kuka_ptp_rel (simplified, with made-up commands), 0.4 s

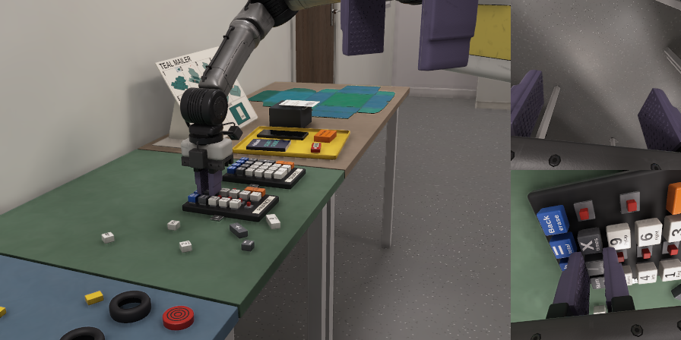R joints 73 75 -113 107 71 -54 -5, 381 -449 804, 0 0 -100, -70 71 -1, 17. L joints 102 51 -85 125 105 -97 76, 402 199 1155, 0 0 -100, 0 -100 0, 94. Torso joints 363. Camera 677 563 1207, -35 -88 -33, -92 38 -4

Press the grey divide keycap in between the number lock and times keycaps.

R: PTP_REL {A1 0.30, A2 0.11, A3 0.27, A4 -0.61, A5 1.19, A6 -0.21, A7 -1.24}
R: GRIP(32.2)
L: PTP_REL {A1 0.00, A2 -0.10, A3 0.01, A4 -0.07, A5 -0.01, A6 0.03, A7 0.04}
